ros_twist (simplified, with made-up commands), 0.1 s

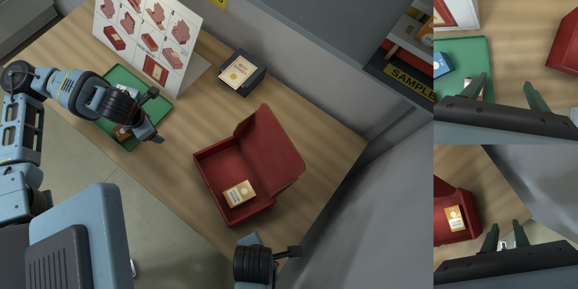R 593 -52 131, 27 4 -96, 11 -99 -1, 30. L 429 395 94, 29 7 -95, 22 -97 0, 79. Base. Camera 450 -45 1003, 15 34 -93, 94 -34 3

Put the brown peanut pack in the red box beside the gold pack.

right_twist: {linear: {x: 0.000, y: 0.000, z: 0.000}, angular: {x: 0.00, y: 0.00, z: 0.00}}
right_gripper: {position: 0.030}
left_twist: {linear: {x: -0.187, y: 0.131, z: -0.023}, angular: {x: 0.03, y: 0.01, z: 0.19}}
left_gripper: {position: 0.079}
cmd_vel: {linear: {x: 0.000, y: 0.000}, angular: {z: 0.00}}
